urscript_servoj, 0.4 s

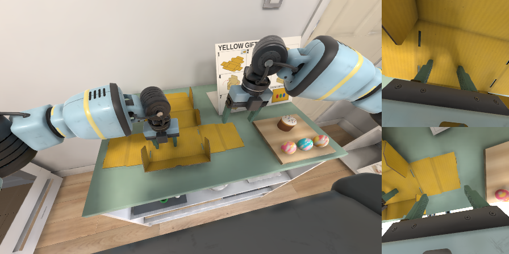R joints 117 53 -78 111 -87 96 -117, 483 -243 121, 0 7 -100, -7 -100 -7, 88. L joints 115 16 -94 92 -96 84 -106, 499 22 15, 1 0 -100, -6 -100 0, 59. Torso joints 357. Base. Head -12 50. Camera 205 -15 454, 63 -13 -76, -21 -98 0
servoj([2.0339, 0.9199, -1.3591, 1.9384, -1.5215, 1.6733, -2.0502]) # right
rq_move(51) # right
servoj([2.0118, 0.2708, -1.6463, 1.6064, -1.6738, 1.4719, -1.8558]) # left
rq_move(118) # left
set_torso([0.357])
set_base([0.000, 0.000, 0.0000])
set_head([-0.2095, 0.8720])

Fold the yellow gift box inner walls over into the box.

servoj([2.0227, 0.9247, -1.3627, 1.9384, -1.5317, 1.6634, -2.0567]) # right
servoj([2.0221, 0.2452, -1.6380, 1.5921, -1.6631, 1.4837, -1.8553]) # left
rq_move(117) # left
set_head([-0.2122, 0.8711])
